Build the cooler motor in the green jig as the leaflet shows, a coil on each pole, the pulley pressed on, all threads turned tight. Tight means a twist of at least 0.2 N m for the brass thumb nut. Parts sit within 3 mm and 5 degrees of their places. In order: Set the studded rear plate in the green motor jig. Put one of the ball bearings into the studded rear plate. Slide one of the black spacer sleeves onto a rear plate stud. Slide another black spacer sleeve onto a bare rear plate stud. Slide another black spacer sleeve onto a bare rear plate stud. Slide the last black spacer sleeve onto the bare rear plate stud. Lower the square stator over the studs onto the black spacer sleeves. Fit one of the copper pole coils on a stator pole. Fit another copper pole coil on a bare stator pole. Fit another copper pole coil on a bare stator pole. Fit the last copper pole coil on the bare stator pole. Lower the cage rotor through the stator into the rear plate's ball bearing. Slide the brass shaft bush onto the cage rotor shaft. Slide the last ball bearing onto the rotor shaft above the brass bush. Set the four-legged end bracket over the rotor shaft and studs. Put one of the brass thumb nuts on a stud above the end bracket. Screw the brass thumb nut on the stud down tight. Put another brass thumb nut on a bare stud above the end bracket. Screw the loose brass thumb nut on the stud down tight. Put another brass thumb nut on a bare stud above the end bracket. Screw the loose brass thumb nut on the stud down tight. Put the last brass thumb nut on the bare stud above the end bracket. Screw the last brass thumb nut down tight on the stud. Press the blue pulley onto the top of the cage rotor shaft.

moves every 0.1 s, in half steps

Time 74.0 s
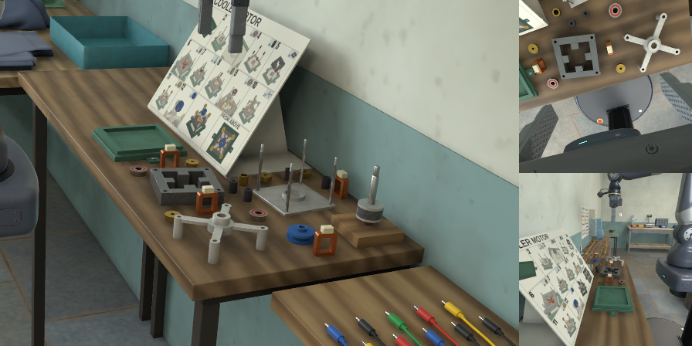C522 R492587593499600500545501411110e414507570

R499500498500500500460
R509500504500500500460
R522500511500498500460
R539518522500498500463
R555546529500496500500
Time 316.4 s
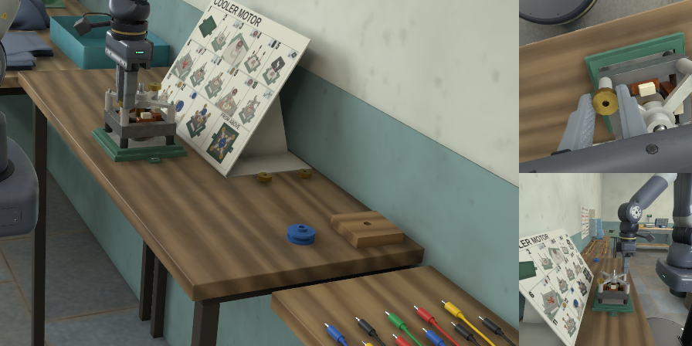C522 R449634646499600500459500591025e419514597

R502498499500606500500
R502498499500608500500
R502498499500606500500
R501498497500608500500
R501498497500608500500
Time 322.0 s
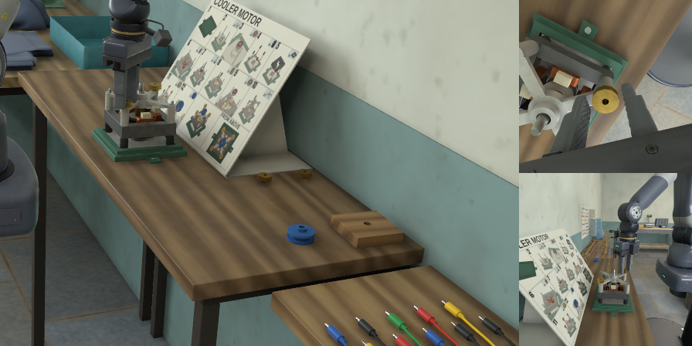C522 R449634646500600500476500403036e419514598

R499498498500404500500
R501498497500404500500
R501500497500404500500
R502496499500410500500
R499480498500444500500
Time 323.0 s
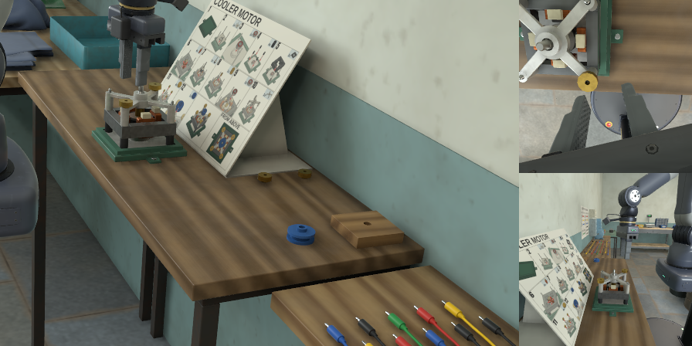C522 R454621639498600506573505432036e414509586

R557518434512468500500
R565528444511468499500
R571530459511468499500
R578526471510466497500
R579524482511466496500
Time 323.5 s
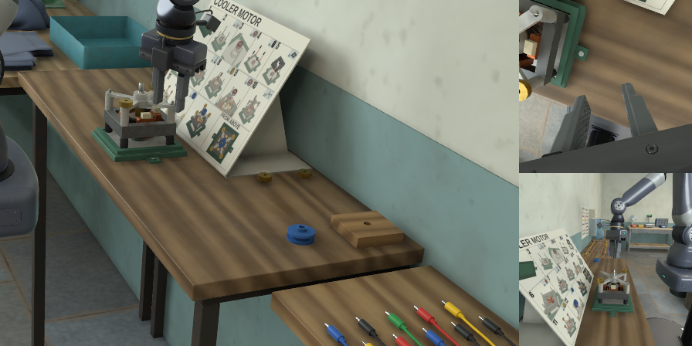C522 R473627628495599516590511458036e424511584

R583522489511466496500
R585518492513468495500
R585516497512468493500
R584516499512468493500
R584516504512468493500
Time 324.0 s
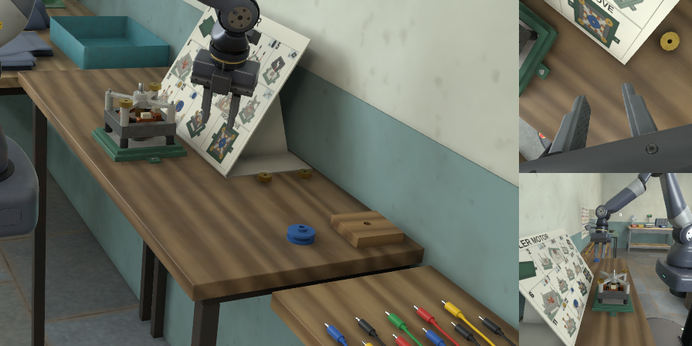C522 R496633627493596526599511489036e441519585

R589518504512468493500
R590522506513470491500
R589534508513470491500
R578544514513472491500
R543560520510478492500
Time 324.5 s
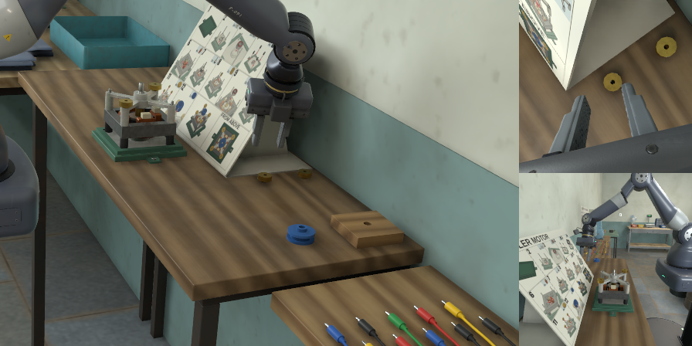C522 R519642630491593535599503517036e460534587

R505570522506486494500
R489560517
R494538506
R497520499502500499500
hold
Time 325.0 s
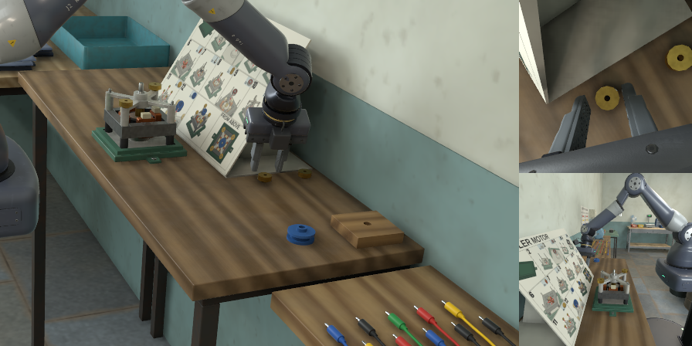C522 R518654633491592537598501521036e466541590

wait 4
R498498501
hold
hold
R497498499
hold
R499500498
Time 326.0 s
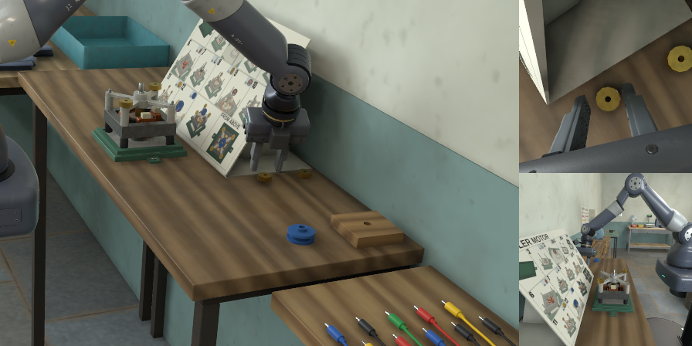C522 R518654634491592537598501521036e466541590

R498510496
R498520496
R498522496
R499516498
R499508498
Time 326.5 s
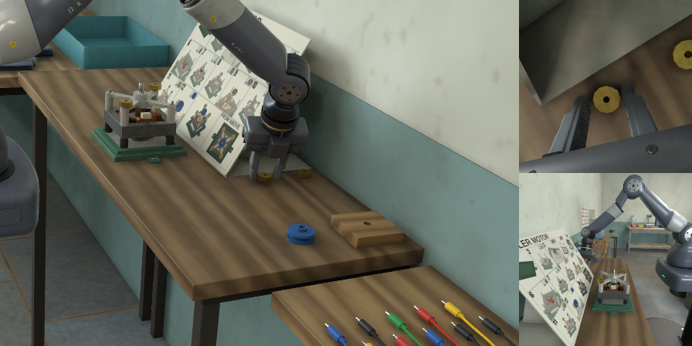C522 R518658633491592537598501521036e468544591

hold
hold
R497498499499500498464
hold
hold
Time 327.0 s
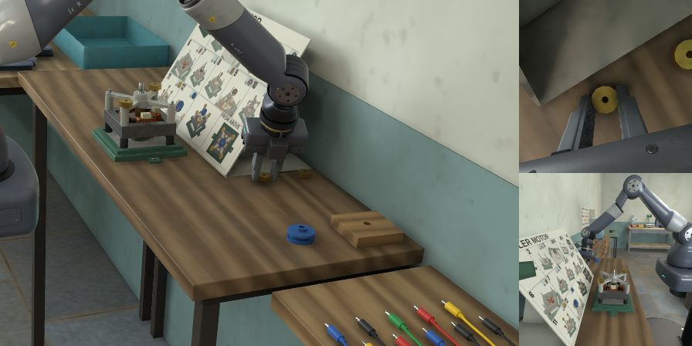C522 R518659633492593537598501521025e468544591

hold
R499496498
R499478498
R501454497
R501426490
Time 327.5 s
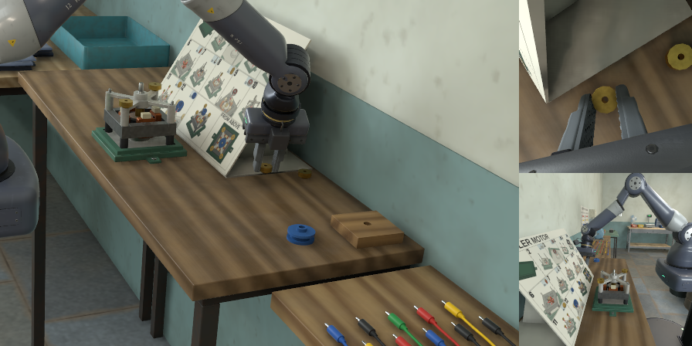C522 R518652633492593537598501521024e466541590

R501406481
R491398480
R473402485
R442420493
R415444503501498502500
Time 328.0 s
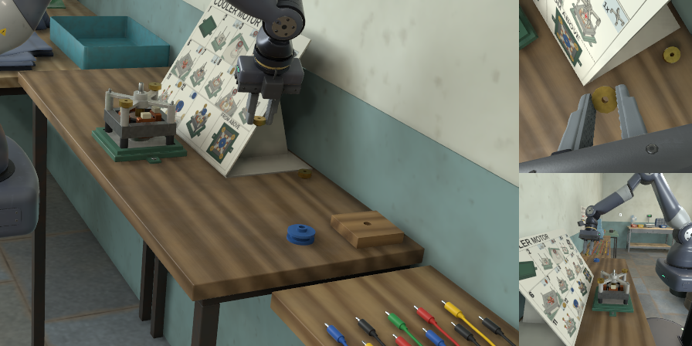C522 R510628630492593537598500521024e453526585

R397458508
R392468511
R393476513
R392478516
R394478519
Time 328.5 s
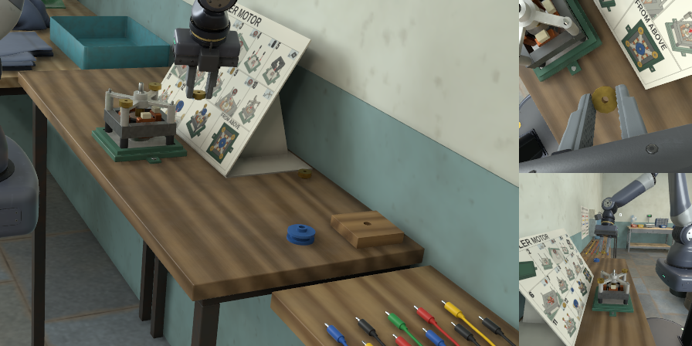C522 R481621633491593537598501522024e431513582

R394476524
R398476531
R403474539
R410472552
R417470564
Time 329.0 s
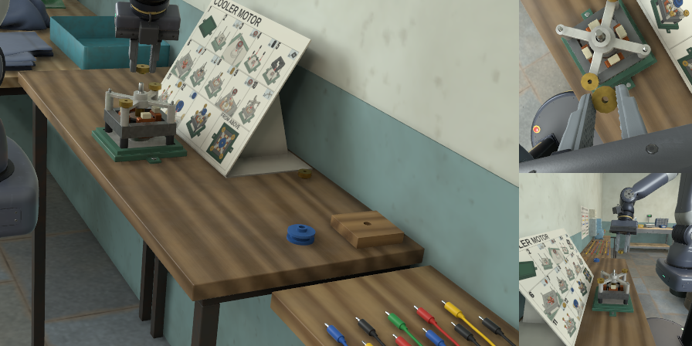C522 R454614644491593536598501522024e412508578

R429472573
R440478583
R449502585
R455532580
R469564556
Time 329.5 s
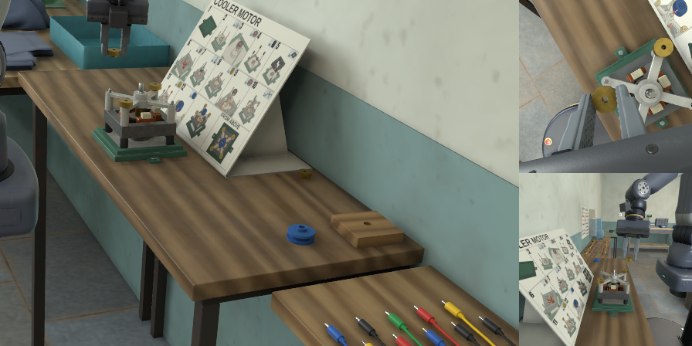C522 R439616665491593536598501522024e410509585

R485582531
R497570511
R501550502
R501524497
R501506497
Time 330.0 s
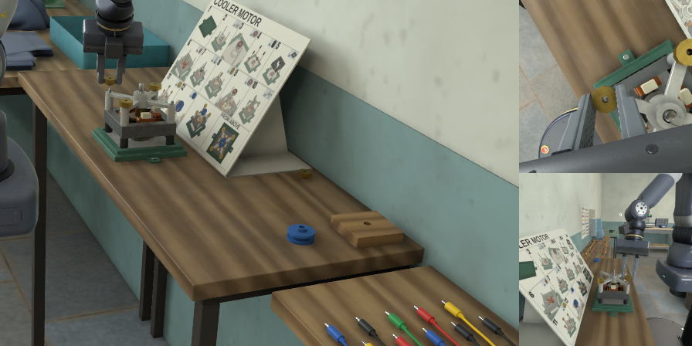C522 R438630668491593537598501522024e416513597

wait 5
R501500497
hold
hold
hold
R502504499499500503500
R502510499497498504500
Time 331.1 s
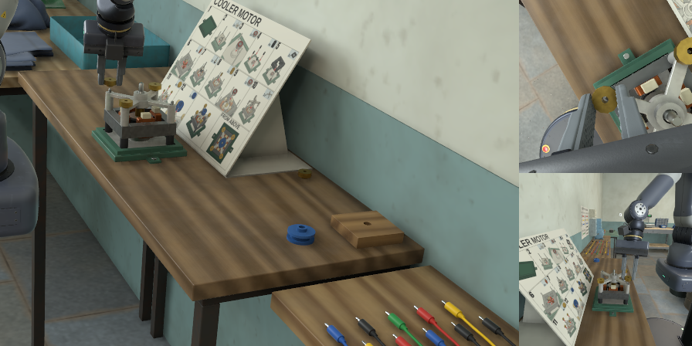C522 R438631668490593536598502522024e416513597

R502510499
R501506497
R501506497
R501506497
hold
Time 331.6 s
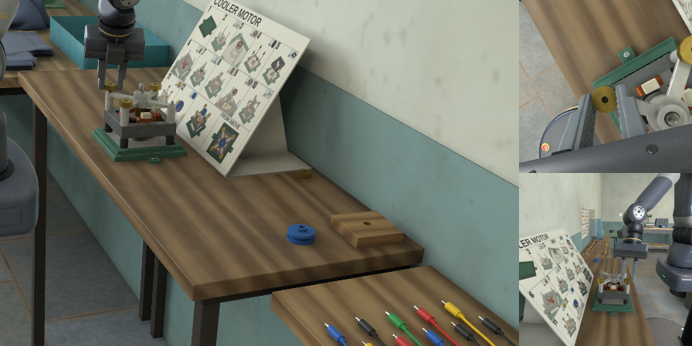C522 R438633668489593535597503523024e417514599

hold
R500502500500500500511
hold
hold
hold
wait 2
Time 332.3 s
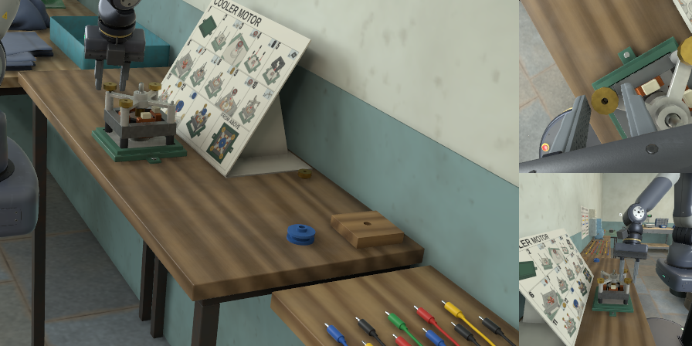C522 R438633668489593535597503523035e418514599

R499498498495500498500
R499498498486500496500
R499500498477500495500
R500500496468500492500
R500500496466500489500
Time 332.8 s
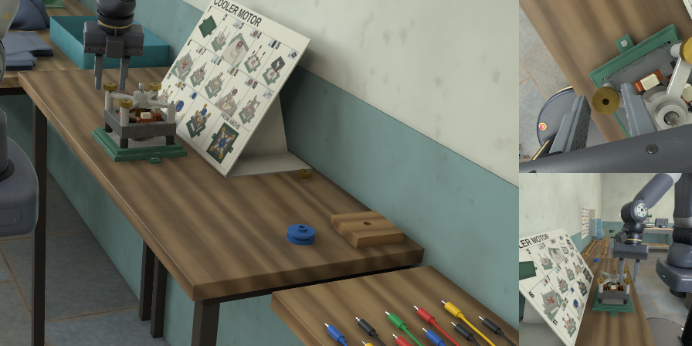C522 R438633668494599516597502522035e416516603

R501498497469500490500
R503498496476502493500
R503498496484502495500
R501498497492500498500
hold
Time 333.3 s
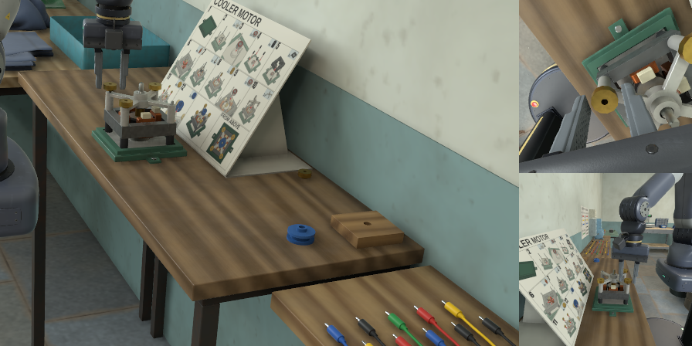C522 R439633667500600499598500522035e416518609

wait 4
R498500496
hold
hold
hold
R499498498500500500465
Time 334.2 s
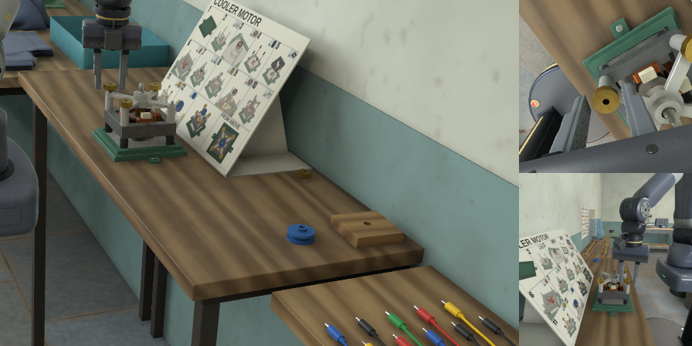C522 R438633667500600499598501522035e415518609

hold
hold
hold
hold
hold
R499500498500524500500
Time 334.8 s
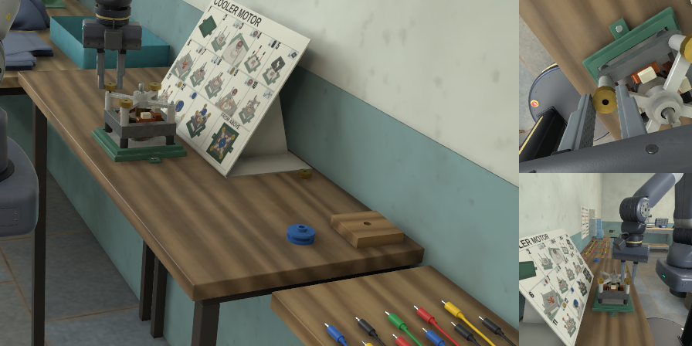C522 R439633667500600499598500520024e415518609

R499500498500564500500
R499500498500594500500
R499500498500604500500
R499500498500606500500
R499500498500604500500
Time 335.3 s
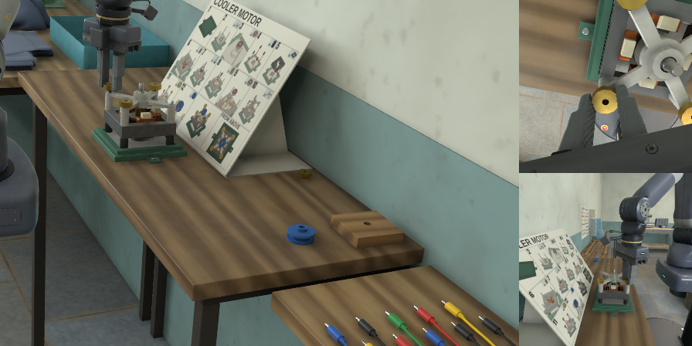C522 R439633667499600499577500437024e416518609

R499500498500604500500
R499500498500604500500
R499500498502606499500
R499500498502606499500
R499500498500606500500
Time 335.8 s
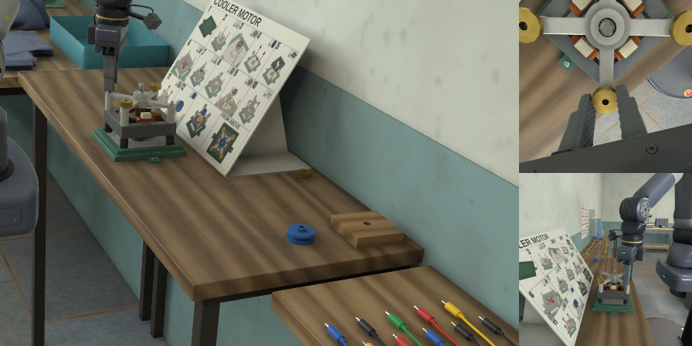C522 R439633667500600499490499400024e416518609

R499500498500604500500
R499500498500606500500
R499500498500606500500
R499500498500606500500
R499500498500604500500
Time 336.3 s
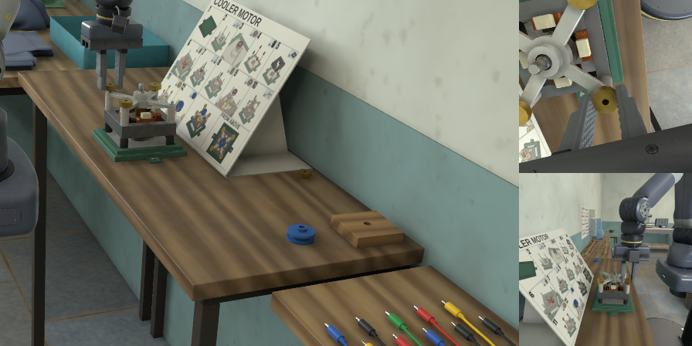C522 R439633667499600499412499453024e416518609

R499500498500604500500
R499500498500606500500
R499500498500580500500
R499500498500538500500
hold
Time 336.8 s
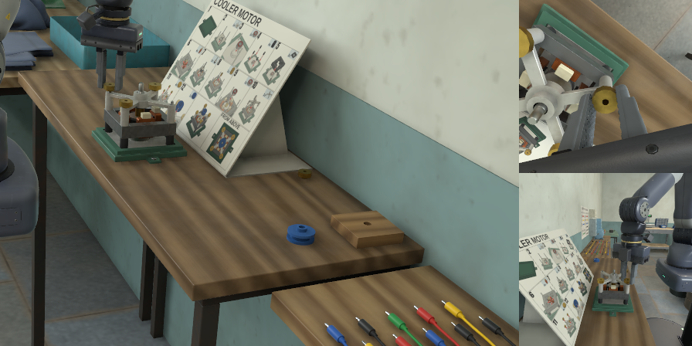C522 R439633667499600499402499518024e416518609

hold
R499500498500500500511
hold
hold
hold
